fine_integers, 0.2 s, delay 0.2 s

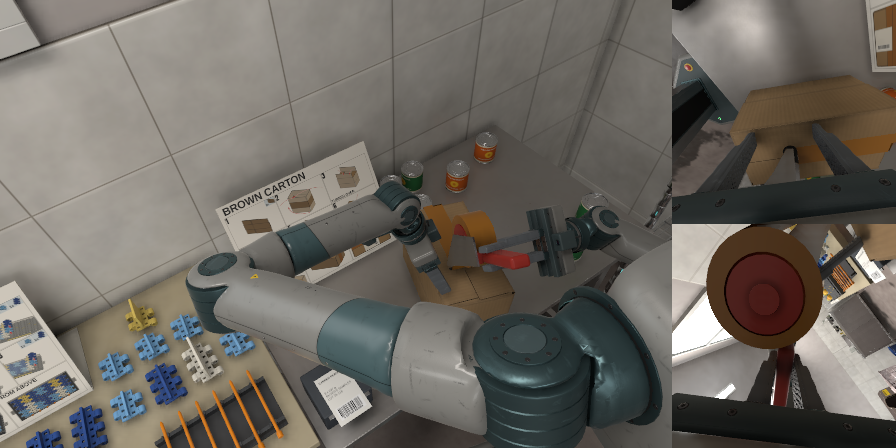R 363 78 360, -8 98 20, -75 8 -66, 22. L 476 121 194, -3 -35 -94, 100 -9 0, 90. Base. Camera -62 427 1077, 64 -12 -76, -30 -95 -10
36325,7765,35961,-13078,5190,7668,2248,47556,12050,19393,21184,19429,-3824,9047,0,0,0

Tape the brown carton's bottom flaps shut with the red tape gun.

29016,8354,34224,-13668,4267,6895,0,47563,12103,18923,21196,19471,-3775,9039,-2,-8,1
